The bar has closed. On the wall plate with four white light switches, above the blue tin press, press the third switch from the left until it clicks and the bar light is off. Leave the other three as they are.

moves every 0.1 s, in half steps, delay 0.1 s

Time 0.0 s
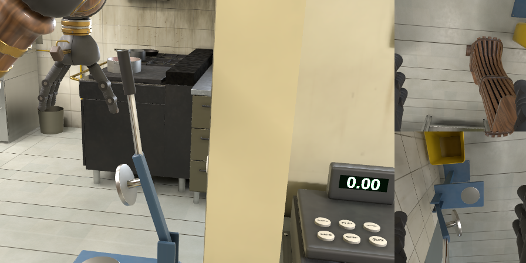C516 R442562491500600500401500516126t500425645i523574647m500574647r477574647e456500407 L262562512500600500599500484126t500576645i523426647m500426647r477426647e224489437

hold
R514512503498500493500
R536532506498500482500
R558552510495500473500
R572564513493502466500
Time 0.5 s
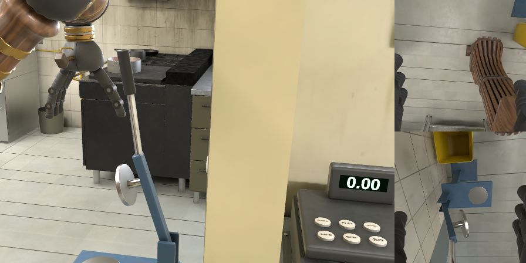C516 R449569492512599498402512515126t500425645i523574647m500574647r477574647e459503410 L262562512500600500599500484126t500576645i523426647m500426647r477426647e224489437

R580568514494502464500
R582568514494500464500
R582568514493500461500
R583566512493502459500
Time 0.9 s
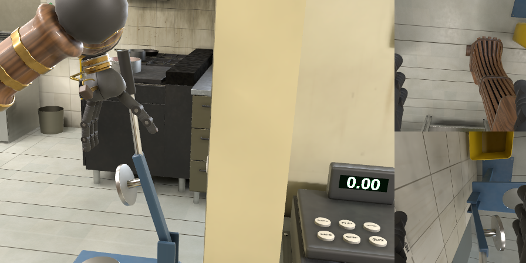C516 R467583496538592492409539515126t500425645i523574647m500574647r477574647e467511419 L262562512500600500599500484126t500576645i523426647m500426647r477426647e224489437

R583562510493500461500
R588560510493500461500
R585552505494500464500
R577540500496500469500
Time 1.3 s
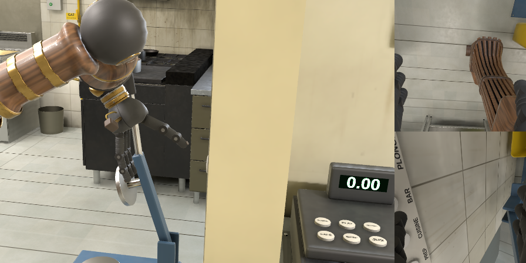C516 R486596498562578488423563512126t500425645i523574647m500574647r477574647e473521427 L262563512500600500599500484126t500576645i523426647m500426647r477426647e224489437

R558522497497500478500
R540506495
R525500494
R518500496
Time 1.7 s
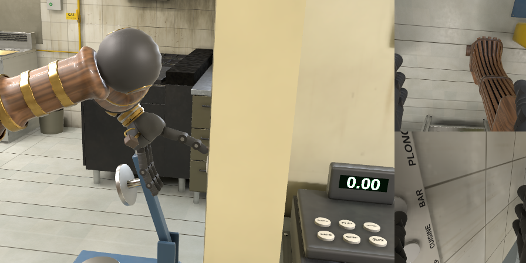C516 R496599497569572487429570512126t500425645i523574647m500574647r477574647e478532426 L262562512500600500599500484126t500576645i523426647m500426647r477426647e224489437

R516500497
R513498498
R497500501
R475500504 L503498499
